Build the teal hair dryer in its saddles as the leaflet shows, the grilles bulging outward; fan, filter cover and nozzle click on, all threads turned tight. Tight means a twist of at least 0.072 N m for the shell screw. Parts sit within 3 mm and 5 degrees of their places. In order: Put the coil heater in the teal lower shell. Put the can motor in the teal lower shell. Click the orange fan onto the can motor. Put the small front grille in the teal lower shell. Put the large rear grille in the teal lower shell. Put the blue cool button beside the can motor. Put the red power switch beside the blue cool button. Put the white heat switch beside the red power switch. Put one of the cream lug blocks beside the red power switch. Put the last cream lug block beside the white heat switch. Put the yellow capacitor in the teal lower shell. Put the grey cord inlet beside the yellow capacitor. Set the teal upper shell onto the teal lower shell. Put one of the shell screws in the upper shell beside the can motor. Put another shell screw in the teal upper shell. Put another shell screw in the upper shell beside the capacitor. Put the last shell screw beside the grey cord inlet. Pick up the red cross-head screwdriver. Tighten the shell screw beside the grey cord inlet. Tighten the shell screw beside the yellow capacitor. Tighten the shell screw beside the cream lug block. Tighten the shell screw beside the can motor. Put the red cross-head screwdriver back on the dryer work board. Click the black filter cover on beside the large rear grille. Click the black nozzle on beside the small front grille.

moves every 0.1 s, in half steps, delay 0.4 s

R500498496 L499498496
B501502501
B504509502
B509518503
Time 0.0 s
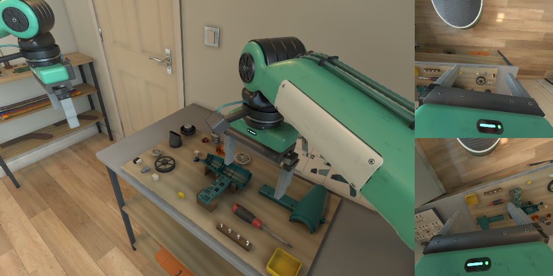C536 R524582330500600501431499573110e551540242 L415574372500600501432500573110e324527359

R496500506 B513527505
B517535507
B520543508
B522548510
L497498499 B524553511
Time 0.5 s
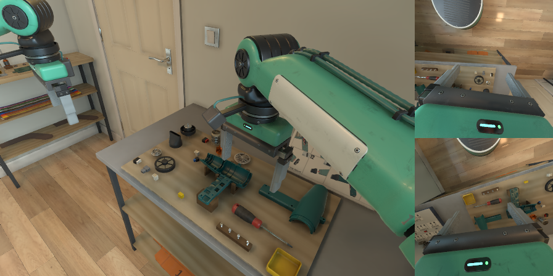C536 R522581335499600501431499572110e550540247 L413574377500600501431499573110e322527362

B527557511
B528559512
B528560512
B528560512
B527558512
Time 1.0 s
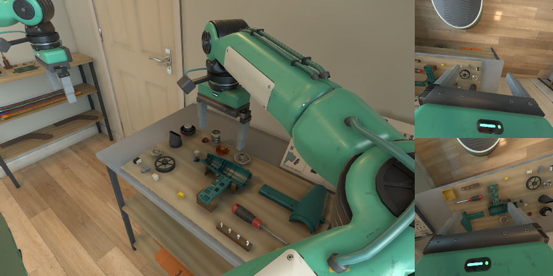C536 R508582367500600501428499570110e541540277 L398574404500600501429500570110e309527385

B526555511
B524550510
B521545509
B518538508
B514530506
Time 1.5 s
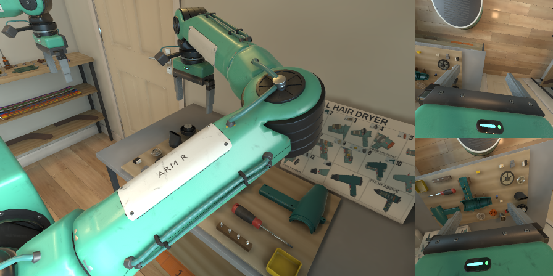C536 R490582407500600500425500566110e527540318 L378574439500600500425500567110e290527414

B510522504
B506514503
hold
hold
hold
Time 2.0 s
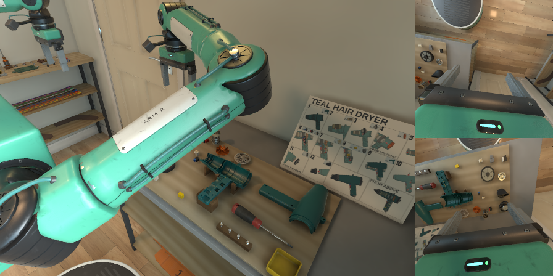C536 R477582432500600500423500564110e515540348 L364574461500600500423500564110e275526437

hold
hold
hold
hold
hold
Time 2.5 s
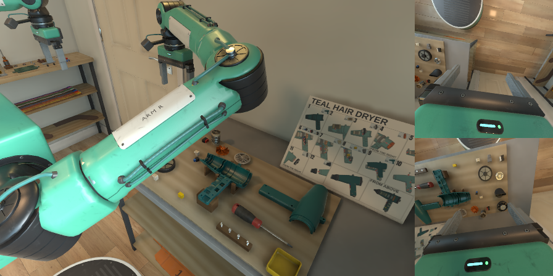C536 R476581433499600501423499564110e514540350 L364574462500600501423500564110e274527438

hold
hold
R505510502500506500460
R514524510502512499460
R526542518503520497460
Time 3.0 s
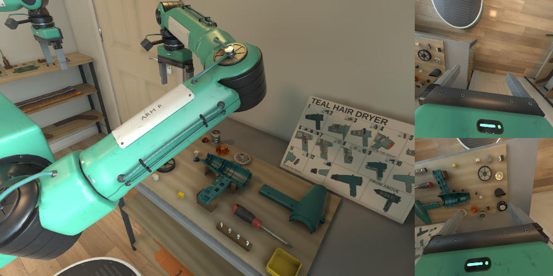C536 R476582434500600500423499564110e514540350 L363574462500600500423500564110e274527438

R535558525503530497476
R542572531503538497500
R548584537504542494500e500532523
R549588539504544494500e495530527
R549586539504544494500
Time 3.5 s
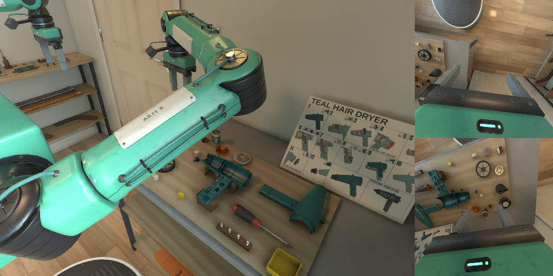C536 R480589437501600501431500573053e515543351 L363574462500600500423500564110e274527438

R549586539504544492500
R551586540504544492500
R551588540502544493500
R549586539502544493500e476546545
R543576535502540493500
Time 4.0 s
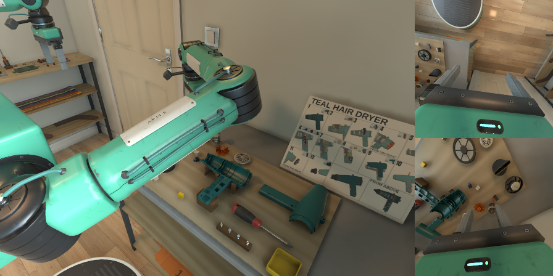C536 R493613449506600502466500594052e515552357 L363574462500600500423500564110e274527438

R537562529502532495500
R524544519500522496500
R517526511501514497500
R508510505502508499500
hold
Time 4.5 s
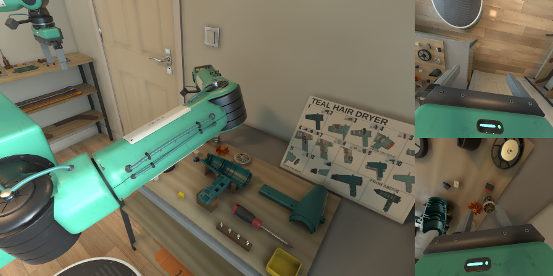C536 R508638461513599498509501600052e509567370 L363574462500600500423500564110e274527438

hold
hold
hold
R500498496
R500496494
hold
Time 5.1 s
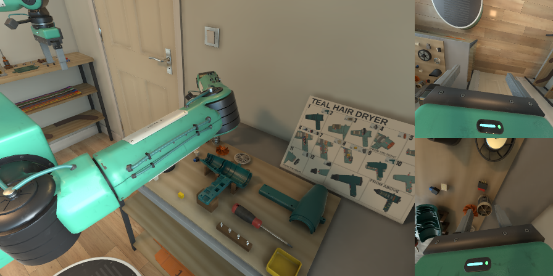C536 R510641463513599498516500599052e507570373 L363574462500600500423500564110e274527438

hold
hold
R499502498500500494500
R499506498499500485500
R499512498496500478500
R499516498496500472500
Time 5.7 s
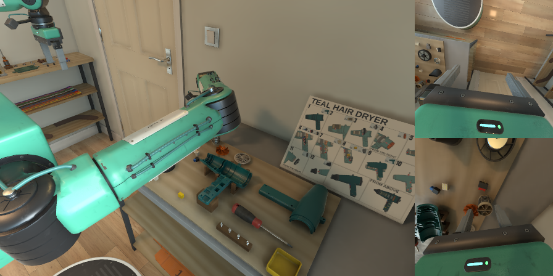C536 R510641462513599498516500599052e507570372 L363574462500600500423500564110e274527438

R500518500496500465500e464492530
R502518499495500463500
R501518497496498465500
R499520498495498470500
R499520498497500480500
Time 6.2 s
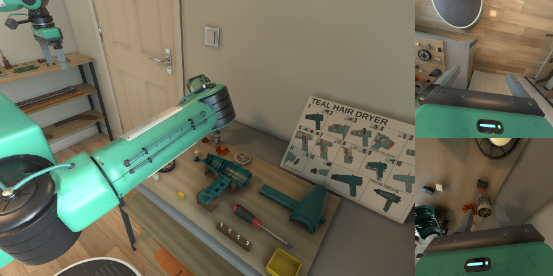C536 R510645462532595495516500599052e504569376 L363574462500600500423500564110e274527438

R499518498500500489500
R501512497500500496500
R500508496499500498500
hold
hold
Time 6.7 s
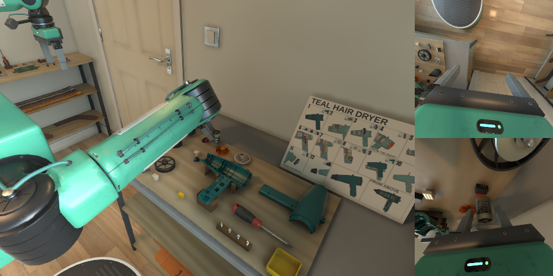C536 R510651463556582491516500599052e495570383 L363574462500600500423500564110e274527438

R499498498
hold
R499498498500500500481
hold
hold
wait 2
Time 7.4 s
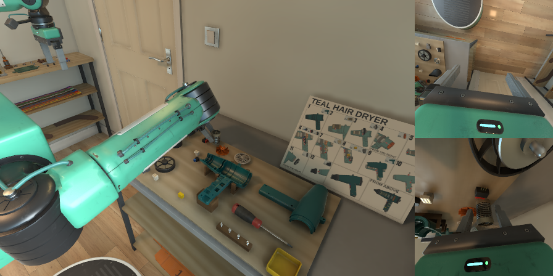C536 R510653463557582491516500599052e494571384 L363574462500600500423500564110e274527438

hold
hold
R500498496500500500494
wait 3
R499490498
R499480498
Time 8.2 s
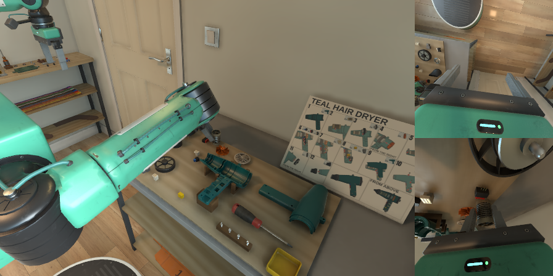C536 R510653463557582491516500599037e494571384 L363574462500600500423500564110e274527438

R500476496501500502500
R502476493501502504500
R506470483503506514500e519480482
R510462469505510526500e539470462
R511458449510514539500
R514458435513518553500
